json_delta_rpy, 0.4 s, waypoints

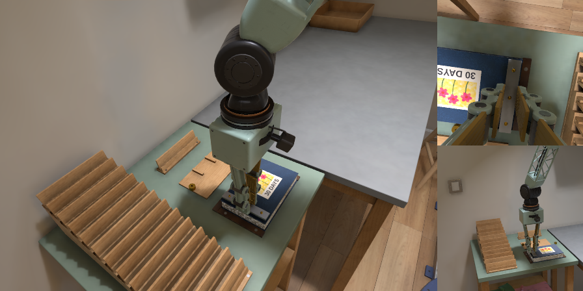R 802 182 66, 0 0 -100, 18 98 0, 19. Base. Camera 664 544 574, 36 -66 -66, -90 -42 -7

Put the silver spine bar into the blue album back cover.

{"arm": {"position": {"x": -0.2, "y": 0.0, "z": -6.9}, "rotation": {"roll": 0.0, "pitch": -0.1, "yaw": 0.0}, "grip": 0.00}, "base": {"forward": -0.1, "left": 0.0, "turn_left": 0.0}}
